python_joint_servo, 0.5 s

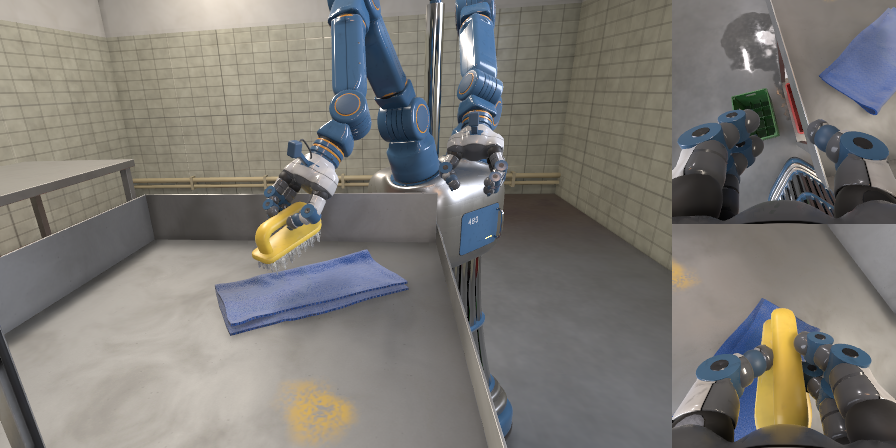R joints 73 12 17 116 75 -33 15, 231 -671 1072, 1 -70 -72, -96 -21 18, 14, tips 0 -20 114, 17 18 117, -16 16 116. L joints -73 53 -23 100 43 9 51, 362 -328 1094, 35 -54 -77, -84 -55 0, 42, tips 0 33 116, 15 -32 117, -15 -32 118. Torso joints 253. Camera 812 -989 1275, -77 56 -32, 60 80 -4
right.servo_j([1.271, 0.215, 0.303, 2.027, 1.302, -0.571, 0.259])
right.gripper.move(0.014)
right.move_thumb(0.000, -0.020, 0.114)
right.move_index(0.017, 0.018, 0.117)
right.move_middle(-0.016, 0.016, 0.116)
left.servo_j([-1.278, 0.923, -0.393, 1.737, 0.743, 0.158, 0.894])
left.gripper.move(0.042)
left.move_thumb(0.000, 0.033, 0.116)
left.move_index(0.015, -0.032, 0.117)
left.move_middle(-0.015, -0.032, 0.118)
torso.move(0.253)

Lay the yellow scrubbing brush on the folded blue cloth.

right.servo_j([1.220, 0.223, 0.326, 2.047, 1.339, -0.654, 0.289])
right.gripper.move(0.000)
right.move_thumb(0.000, -0.010, 0.109)
right.move_index(0.009, 0.006, 0.110)
right.move_middle(-0.010, 0.010, 0.113)
left.move_thumb(0.000, 0.034, 0.116)
left.move_index(0.016, -0.031, 0.117)
